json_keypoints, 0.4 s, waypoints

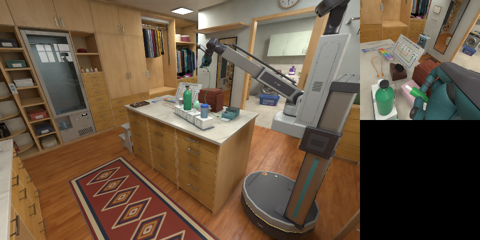R 702 356 1389, 34 21 -92, 54 -84 0, 0, tips 19 37 103, 19 60 104, 7 32 69, -8 28 62, -17 31 55. Base. Camera -227 1358 1475, 72 -58 -39, -63 -77 -3
{"arm": {"points": [661.8, 330.5, 1499.4, 696.7, 364.6, 1389.4, 707.5, 347.7, 1389.4], "thumb": [18.6, 36.8, 103.5], "index": [18.9, 59.8, 104.1], "middle": [6.7, 31.9, 68.5], "ring": [-7.6, 28.4, 62.5], "little": [-17.3, 31.2, 55.1]}, "base": [0.0, 0.0, 0.000]}

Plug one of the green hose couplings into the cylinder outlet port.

{"arm": {"points": [653.9, 338.4, 1499.3, 688.1, 373.0, 1389.1, 699.1, 355.9, 1389.0], "thumb": [20.6, 46.8, 96.5], "index": [20.9, 48.8, 98.1], "middle": [6.7, 32.8, 69.3], "ring": [-8.5, 29.2, 62.4], "little": [-16.3, 31.2, 56.2]}, "base": [0.0, 0.2, 0.000]}
